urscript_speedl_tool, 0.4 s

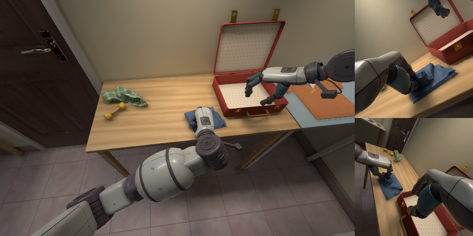R 323 428 418, -14 99 10, -77 -17 62, 44, tips 21 26 153, 30 90 155, 6 91 154. L 105 554 384, -5 88 48, 10 48 -87, 0, tips 21 -46 153, 29 -65 155, 5 -61 154. Base. Head -6 54. Camera 599, 0 81 59, 100 0 0

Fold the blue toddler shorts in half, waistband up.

speedl(in_tool([0.000, 0.000, 0.000, 0.00, 0.00, 0.00]), a=5) # right
rq_move(159) # right
set_thumb([0.000, 0.000, 0.000]) # right
set_index([0.000, 0.000, 0.000]) # right
set_middle([0.000, 0.000, 0.000]) # right
speedl(in_tool([-0.001, 0.001, 0.002, -0.02, 0.00, 0.00]), a=5) # left
rq_move(255) # left
set_thumb([-0.003, 0.014, 0.008]) # left
set_index([0.000, -0.012, 0.006]) # left
set_middle([-0.002, -0.011, 0.003]) # left
set_base([0.000, 0.000, 0.000])
set_head([0.00, 0.00])
